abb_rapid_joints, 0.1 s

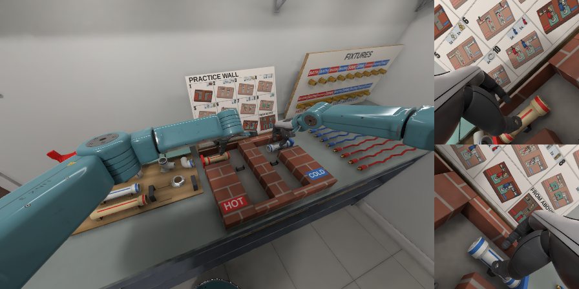R joints 105 40 -121 72 90 -31 16, 653 -282 66, 2 -5 -100, 94 34 1, 16, tips 15 25 125, 15 67 126, 7 45 63. L joints 84 2 -83 74 38 -93 88, 581 -10 87, 0 2 -100, -95 -33 -1, 16, tips 15 -25 124, 15 -69 125, 7 -43 74. Torso joints 299. Base. Head 0 43. Camera 154 0 510, 73 0 -68, 0 -100 0
T_ROB_R: MoveAbsJ [104.7,40.4,-120.7,72.3,90.0,-31.0,16.1], vmax, fine, tool0;
T_ROB_R: g_MoveTo 16.1;
T_ROB_R: Set_thumb [14.8,25.0,124.7];
T_ROB_R: Set_index [15.5,67.5,125.8];
T_ROB_R: Set_middle [6.6,44.8,62.7];
T_ROB_L: MoveAbsJ [83.7,1.8,-83.3,74.1,37.5,-92.6,88.3], vmax, fine, tool0;
T_ROB_L: g_MoveTo 16.5;
T_ROB_L: Set_thumb [14.9,-24.6,124.2];
T_ROB_L: Set_index [15.3,-69.0,125.4];
T_ROB_L: Set_middle [6.7,-43.3,74.0];
Set_torso [299.0];
Set_base [0.0,0.0,0.0];
Set_head [-0.1,43.0];

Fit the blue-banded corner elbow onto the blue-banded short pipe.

T_ROB_R: MoveAbsJ [106.7,41.1,-119.8,73.3,91.0,-33.6,15.3], vmax, fine, tool0;
T_ROB_R: g_MoveTo 17.5;
T_ROB_R: Set_thumb [15.0,24.5,124.7];
T_ROB_R: Set_index [15.4,69.1,125.9];
T_ROB_R: Set_middle [6.6,43.9,68.6];
T_ROB_L: g_MoveTo 16.7;
T_ROB_L: Set_thumb [15.1,-25.2,124.3];
T_ROB_L: Set_index [15.2,-68.3,125.4];
T_ROB_L: Set_middle [6.6,-43.3,74.2];
